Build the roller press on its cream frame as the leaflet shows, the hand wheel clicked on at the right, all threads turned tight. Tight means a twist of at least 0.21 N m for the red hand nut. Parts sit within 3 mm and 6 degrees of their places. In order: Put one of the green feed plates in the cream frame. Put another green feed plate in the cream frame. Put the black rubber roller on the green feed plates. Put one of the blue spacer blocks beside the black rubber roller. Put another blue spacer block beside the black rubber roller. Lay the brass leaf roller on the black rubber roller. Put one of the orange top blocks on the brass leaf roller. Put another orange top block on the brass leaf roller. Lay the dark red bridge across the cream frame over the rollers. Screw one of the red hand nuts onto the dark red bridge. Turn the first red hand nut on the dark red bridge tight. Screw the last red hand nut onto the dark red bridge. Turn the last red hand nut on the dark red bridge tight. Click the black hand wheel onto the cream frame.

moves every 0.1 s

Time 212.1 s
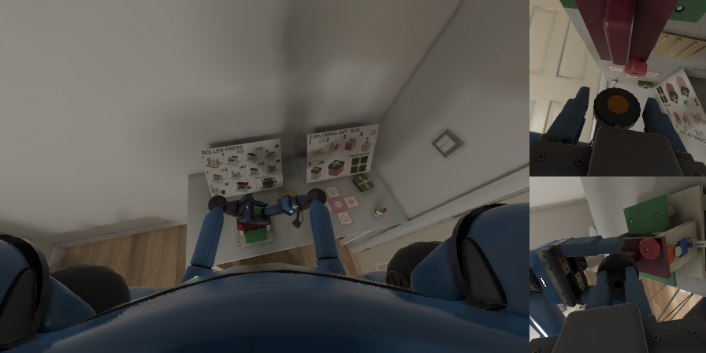C558 R500691322418558496558582503020e550654245 L500694322582557505494500600068e442654240

hold
L500500499500500500460
L500500499500500500460
L500499500500500500460
L500499500500500500460
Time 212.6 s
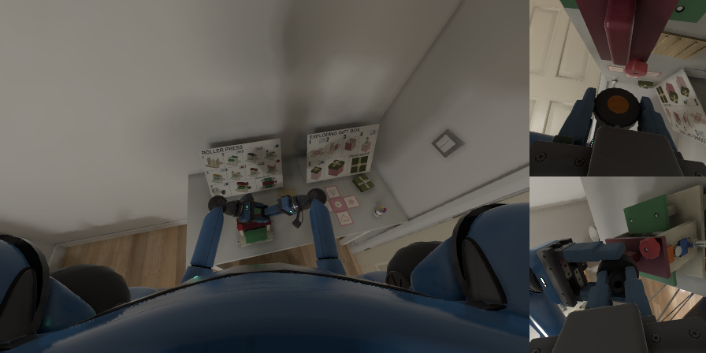C558 R500691322418558495558582503020e550654245 L500694322582557505494500600053e442654240

L500500500500500500460
L500500500500500500490
L500500500500500500490
L500499500500500500490
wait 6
R500500500500500500511
hold
hold
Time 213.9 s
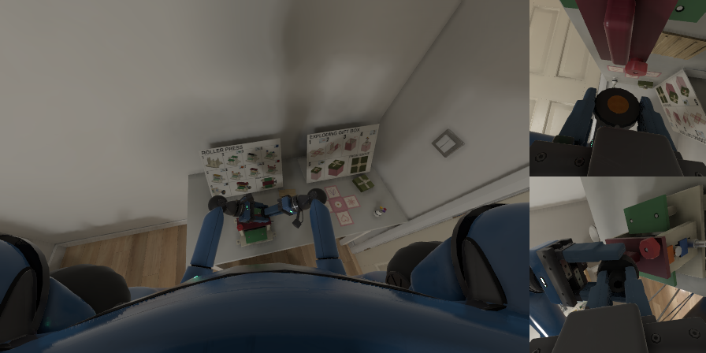C558 R500691322418558495557582503020e550654245 L500694322582558505494500600052e442654240

hold
hold
hold
R503498499
R510494499500500499500
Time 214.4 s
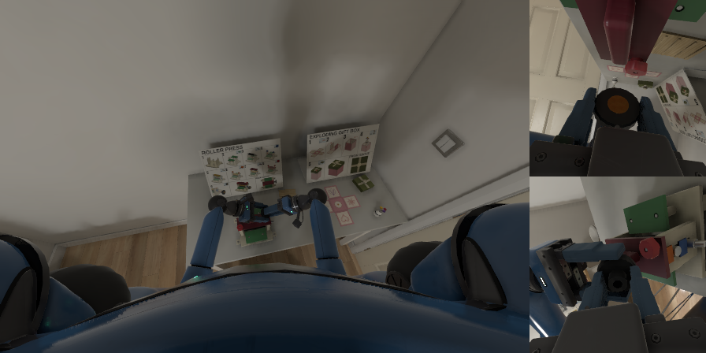C558 R500691322418558495557582503031e550654245 L500694322582557505494500600052e442654240

R519493493500500494540
R527496482501500486540
R532500470501500477540
R537504461501500470540
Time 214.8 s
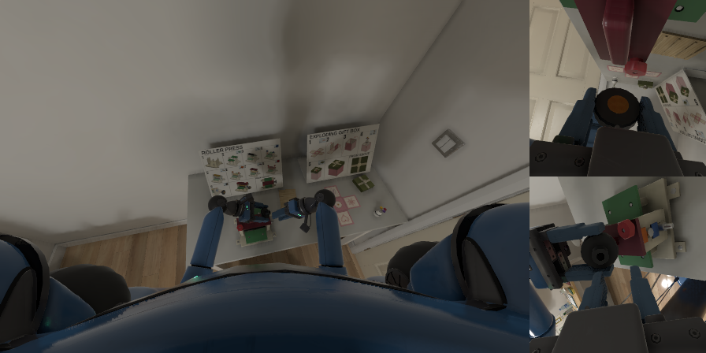C558 R511689315432573496573568504031e550653237 L500694322582557505494500600052e442654240

R541505457502500467540 L500495499501501501500
R542504456502499467540 L501488499503502502500
R540502459501499468534 L502487500508506505500
R536501464501500471500 L504493501515513510500
